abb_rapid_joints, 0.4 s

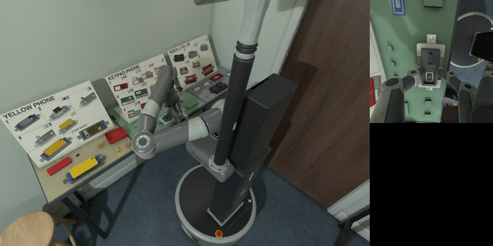R joints -75 100 -107 136 -41 -140 -8, 415 60 43, 0 -1 -100, -100 -3 0, 29, tips 0 -27 176, 30 124 158, 0 25 178, -30 125 157. Torso joints 663. Base. Camera -309 568 859, 53 -46 -72, -65 -76 0
MoveAbsJ [-75.5,100.3,-106.7,135.6,-41.3,-139.6,-7.8], vmax, fine, tool0;
g_MoveTo 29.0;
Set_thumb [0.0,-27.1,175.9];
Set_index [30.3,124.2,157.5];
Set_middle [0.0,25.2,178.0];
Set_ring [-30.3,124.7,156.5];
Set_torso [663.0];
Set_base [0.0,0.0,0.0];

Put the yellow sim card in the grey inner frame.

MoveAbsJ [-74.0,99.6,-111.8,134.8,-39.1,-146.5,-6.3], vmax, fine, tool0;
g_MoveTo 14.4;
Set_thumb [0.0,-19.2,175.9];
Set_index [30.3,124.8,157.2];
Set_middle [0.0,17.0,178.1];
Set_ring [-30.3,124.8,156.4];
